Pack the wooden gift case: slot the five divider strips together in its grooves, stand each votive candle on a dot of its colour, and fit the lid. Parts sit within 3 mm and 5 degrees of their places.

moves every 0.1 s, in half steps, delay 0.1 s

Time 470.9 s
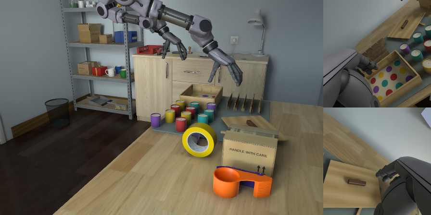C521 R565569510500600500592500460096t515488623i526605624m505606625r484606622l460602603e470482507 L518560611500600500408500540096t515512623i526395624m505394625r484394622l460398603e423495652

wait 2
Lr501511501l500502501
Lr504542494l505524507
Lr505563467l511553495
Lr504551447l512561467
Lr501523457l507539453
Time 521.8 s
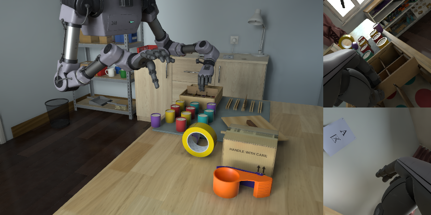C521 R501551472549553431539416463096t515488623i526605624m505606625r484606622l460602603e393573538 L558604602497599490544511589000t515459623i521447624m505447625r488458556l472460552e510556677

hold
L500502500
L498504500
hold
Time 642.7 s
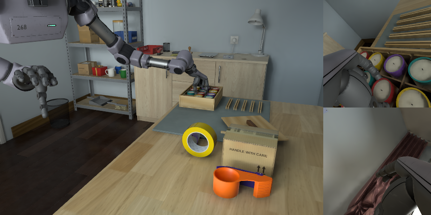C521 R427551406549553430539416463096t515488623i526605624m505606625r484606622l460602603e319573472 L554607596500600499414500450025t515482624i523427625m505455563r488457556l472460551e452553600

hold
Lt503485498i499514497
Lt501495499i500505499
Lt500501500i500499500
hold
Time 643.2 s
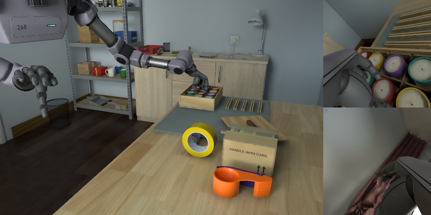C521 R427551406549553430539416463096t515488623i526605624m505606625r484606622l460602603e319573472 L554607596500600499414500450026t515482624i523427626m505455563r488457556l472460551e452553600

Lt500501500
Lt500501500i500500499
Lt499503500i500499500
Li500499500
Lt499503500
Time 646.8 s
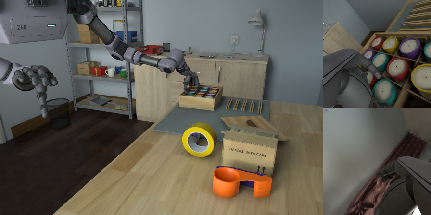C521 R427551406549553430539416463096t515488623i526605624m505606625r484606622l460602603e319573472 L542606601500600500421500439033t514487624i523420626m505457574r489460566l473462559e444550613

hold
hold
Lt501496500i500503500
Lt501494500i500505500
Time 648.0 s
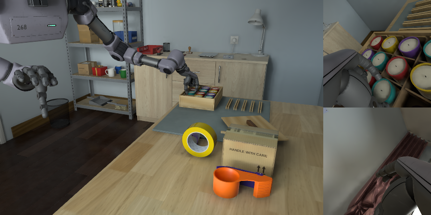C521 R427551406549553430539416463096t515488623i526605624m505606625r484606622l460602603e319573472 L542607601500600500421500439025t514481624i523426625m505457573r489460564l473462558e444551612

L500490500m500500497r500500497l500500498
Lm500500497r500500497l500500498
Lm500500497r500500497l500500498
Lt504481496m500500497r500499497l500499498
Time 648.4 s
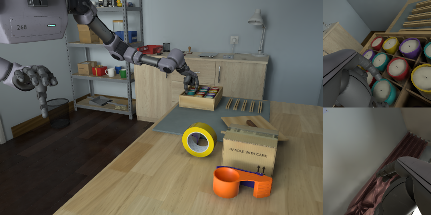C521 R427551406549553430539416463096t515488623i526605624m505606625r484606622l460602603e319573472 L542606601500600500421500439024t513480624i523426625m505456568r489460560l473462555e444550613

hold
Lm500500497r500499498l500499498
hold
L502498500
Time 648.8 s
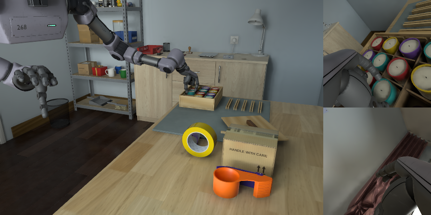C521 R427551406549553430539416463096t515488623i526605624m505606625r484606622l460602603e319573472 L542605601500600500421500439024t514480624i523426625m505456565r488459557l473461553e444550613

Lm500499498r500499499l500499499
hold
hold
L496498500
L494498500
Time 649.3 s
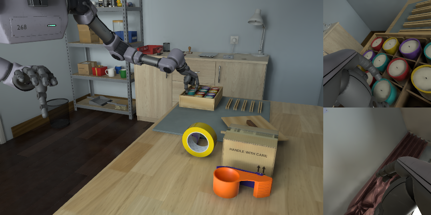C521 R427551406549553430539416463096t515488623i526605624m505606625r484606622l460602603e319573472 L542605601500600500421500439025t514480624i523426625m505455563r488458556l472460551e444550613

L494502502
L498506502
L500506500
hold
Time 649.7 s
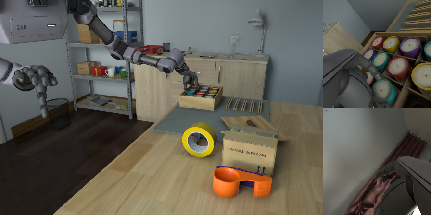C521 R427551406549553431539416463096t515488623i526605624m505606625r484606622l460602603e319573472 L541606602500600500421500439025t514480624i523426625m505455563r488458556l472460551e443550614

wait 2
Lt502490498i499510498
Lt501500500i500501500
Lt500501500i500499500
hold
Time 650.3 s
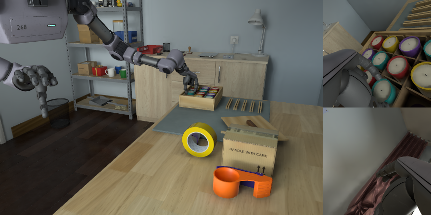C521 R427551406549553430539416463096t515488623i526605624m505606625r484606622l460602603e319573472 L541606601500600500421500439025t514481624i523426625m505455563r488458556l472460551e443550613

Lt499500500i500499500
Lt500501500i500499500
L500494500i500499500
L500482500
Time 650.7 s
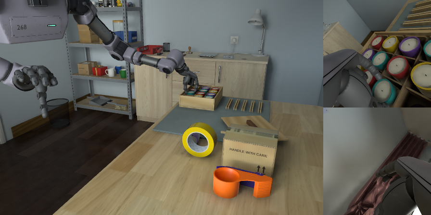C521 R427551406549553430539416463096t515488623i526605624m505606625r484606622l460602603e319573472 L541606601500600500421500439028t514483624i523424626m505455563r488458556l472460551e443550613

L506468506t500501500m500500501r500500501l500500501
L518456516500506500500m500501505r500501505l500501504
L538462532498512500500t501501500m500502507l501502505
L560482552498520500500m500502507r500501505l500502506
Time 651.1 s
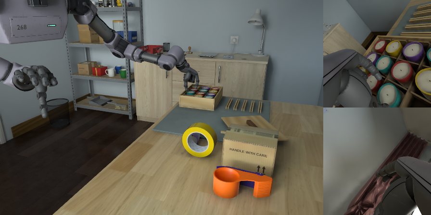C521 R427551406549553430539416463096t515488623i526605624m505606625r484606622l460602603e319573472 L542600603500600500420500440029t514484624i523423626m505456564r488458557l472461553e445546617

L576502564500526500500m500500506r500501505
L582512568500528498500m500499504r500501505l500500503
L576514562500522498500m500499503
L564516554500516498500
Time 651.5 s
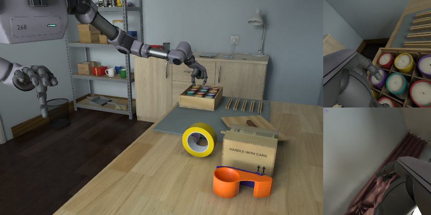C521 R427551406549553431539416463096t515488623i526605624m505606625r484606622l460602603e319573472 L556599614499600500411499454029t515484624i523423626m505457572r489460564l473462559e453542614

L542514536
L518508516502504498500
hold
hold
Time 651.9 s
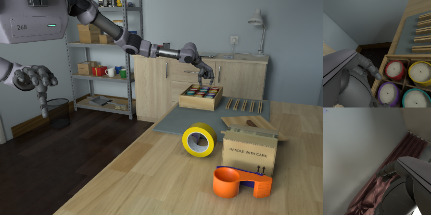C521 R428551406549553430539416463096t515488623i526605624m505606625r484606622l460602603e319573472 L566601622500600499408499461029t515484624i523423626m505457574r489460566l473462559e462541605

hold
hold
hold
L500502498
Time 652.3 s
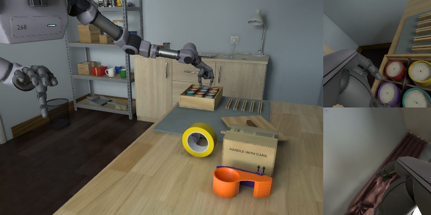C521 R427551406549553430539416463096t515488623i526605624m505606625r484606622l460602603e319573472 L566601622500600500408500461029t515484624i523423626m505457574r489460566l473462559e462541605

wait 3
Lt500502500i500498500
Lt500503500i500497500
hold
hold
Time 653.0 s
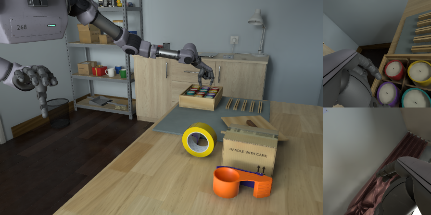C521 R427551406549553430539416463096t515488623i526605624m505606625r484606622l460602603e319573472 L566602622500600500408500461032t515486624i523421626m505457574r489460566l473462559e462541605

L500502500
L500508500
L500512498
L500510498
hold
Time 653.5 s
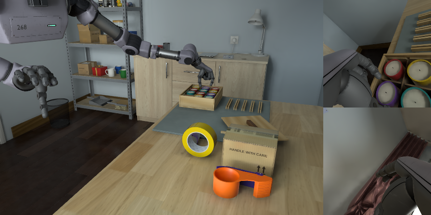C521 R427551406549553430539416463096t515488623i526605624m505606625r484606622l460602603e319573472 L566603622500600500408500461033t515487624i523420626m505457574r489460566l473462559e462542604

hold
hold
L500502500
L500506500
L500510500
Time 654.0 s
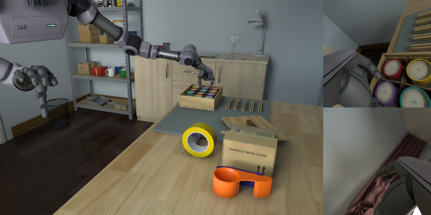C521 R427551406549553430539416463096t515488623i526605624m505606625r484606622l460602603e319573472 L566603622500600500408500461033t515487624i523420626m505457574r489460566l473462559e462542603

L500510500
L500510500
L500510502
L500508502
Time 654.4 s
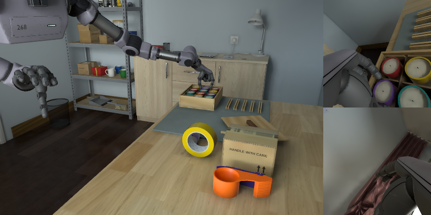C521 R427551406549553430539416463096t515488623i526605624m505606625r484606622l460602603e319573472 L566606622500600500408500461033t515487624i523420626m505457574r489460566l473462559e463542602

hold
hold
Lt500498500i500502500
Lt500494500i500505500
hold
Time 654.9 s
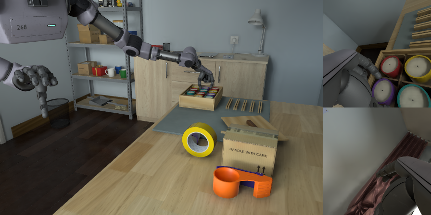C521 R427551406549553430539416463096t515488623i526605624m505606625r484606622l460602603e319573472 L566607622500600500408500461032t515486624i523421626m505457574r489460566l473462559e463543601

Li500505500
Lt500501500i500505500
Lt500497500
Lt501489498i499510498m500500498r500500498l500500498
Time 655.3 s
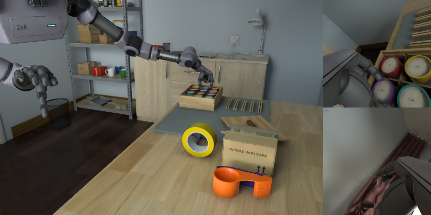C521 R427551406549553430539416463096t515488623i526605624m505606625r484606622l460602603e319573472 L566606622500600500408500461027t515484624i523426626m505457574r489460566l473462559e463543601

Lt502480496i499515496m500500497r500500497
Li499516496m500500497l500500497
L500496500t502480496i499518495m500500497r500500497
L500492500m500500497r500500497l500500498
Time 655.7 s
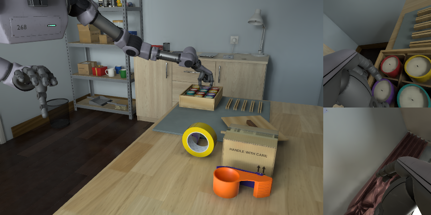C521 R427551406549553430539416463096t515488623i526605624m505606625r484606622l460602603e319573472 L566607622500600500408500461024t514481624i523427625m505457571r489460563l473462557e463543601

L502490500i499519495m500500497l500500498
L502494500m500500497r500500497l500500498
hold
Lt504480496m500500497r500499497l500499498
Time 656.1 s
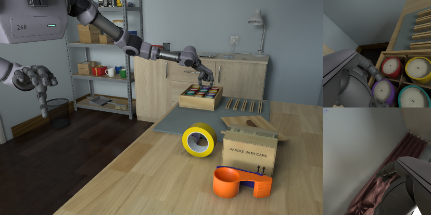C521 R427551406549553430539416463096t515488623i526605624m505606625r484606622l460602603e319573472 L566605622500600500408500461024t513481624i523427625m505456567r489460559l473462554e463542602

hold
Lm500500497r500499498l500499498
hold
L500498502
Lm500499499r500498499l500499499
hold
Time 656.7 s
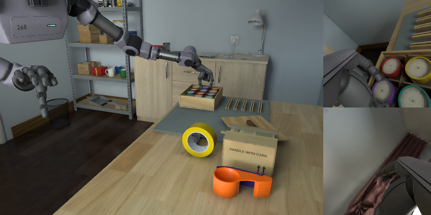C521 R427551406549553430539416463096t515488623i526605624m505606625r484606622l460602603e319573472 L566605622500600500408500461024t514481624i523427625m505456564r488459556l473461552e463542602

hold
L502498502
L502500504
L502502504
L500506500
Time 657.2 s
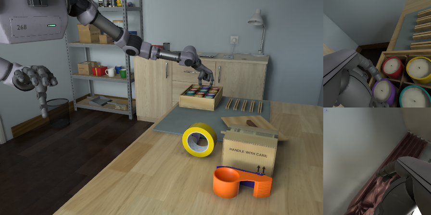C521 R427551406549553430539416463096t515488623i526605624m505606625r484606622l460602603e319573472 L566605623500600500408500461025t514481624i523427625m505455563r488457555l472460551e463542602

hold
hold
hold
L500500502t504485497i499514497
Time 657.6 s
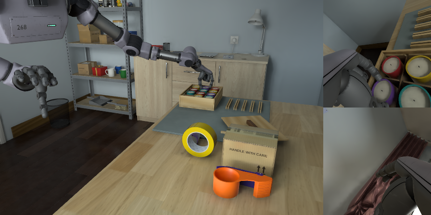C521 R427551406549553430539416463096t515488623i526605624m505606625r484606622l460602603e319573472 L566606622500600500408500461025t514481624i523427625m505455563r488457555l472460551e463542601

Lt501495499i499505499
Lt499500500i500499500
Lt499501500
hold
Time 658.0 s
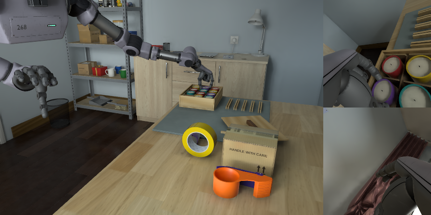C521 R427551406549553430539416463096t515488623i526605624m505606625r484606622l460602603e319573472 L566606623500600500408500461027t514482624i523425626m505455563r488457555l472460551e463542601

Lt500501500i500499500
L500498500t500501500
L500488500i500498500
L500474498i500499500
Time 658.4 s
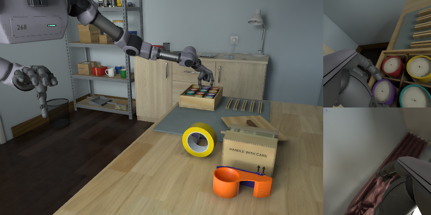C521 R427551406549553430539416463096t515488623i526605624m505606625r484606622l460602603e319573472 L566606623500600500408500461029t513484624i523424626m505455563r488457555l472460551e463542601

L498458484500502500500t501501500m500501505r500502504l500501503
L492452464500504500500m500501506r500501505l501502505
L484468432500508502500t501500500m500500507r500501505l501502506
L476490406500510502500t501500500m500500506r500501506l500501505
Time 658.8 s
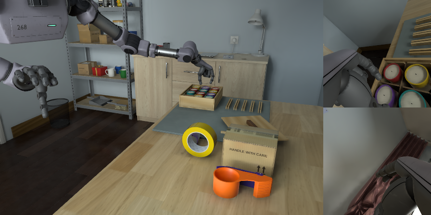C521 R427551406549553431539416463096t515488623i526605624m505606625r484606622l460602603e319573472 L565597618501600500407501462029t514484624i523423626m505457568r488458559l473462555e460541607

L474502390498512500500m500500505
L474504390498512500500r500501504l500500502
L476504390498514500500m500500502r500501502
L476504390500514500500
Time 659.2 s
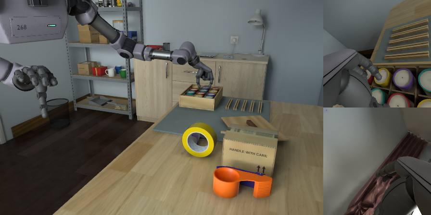C521 R427551406548553430539416463096t515488623i526605624m505606625r484606622l460602603e319573472 L559597596500600500405500470029t515484624i523423626m505457573r489459565l473462559e455546606

L474504390500514502500
L474504392500512502500
L476504394498512500500
L476504390498512500500
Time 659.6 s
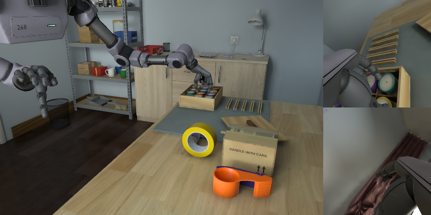C521 R427551406548553430539416463096t515488623i526605624m505606625r484606622l460602603e319573472 L554598574500600501402500479029t515484624i523423626m505457574r489460566l473463559e452555597

L476504392500512500500
L474502390500514500500
L474504392500512500500
L474504392500512502500
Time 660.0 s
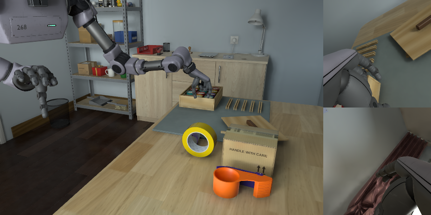C521 R427551406548553430539416463096t515488623i526605624m505606625r484606622l460602603e319573472 L549599552501600500401501488029t515484624i523423626m505457574r489460566l473463559e449562581

L476504390500512502500
L476502390498514500500
L476504392498512500500
L474506394500512500500
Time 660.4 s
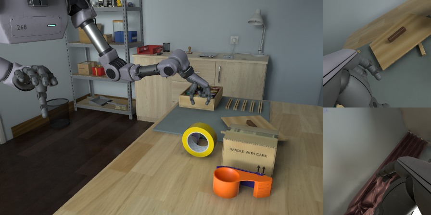C521 R427551406548553430539416463096t515488623i526605624m505606625r484606622l460602603e319573472 L544599529500600500400500497029t515484624i523423626m505457574r489460566l473463559e446566563

L474504392500512500500
L474504392500512500500
L476502392500512500500
L476504394500514500500
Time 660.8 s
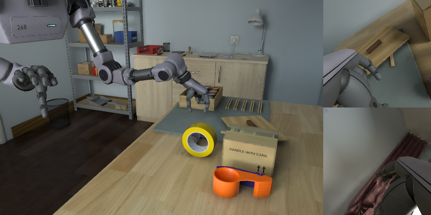C521 R427551406548553430539416463096t515488623i526605624m505606625r484606622l460602603e319573472 L538600507500600500400500505029t515484624i523423626m505457574r489460566l473463559e442566545

L476508394498512500500
L476516398498510500500
L480530416500508500500
L486540442
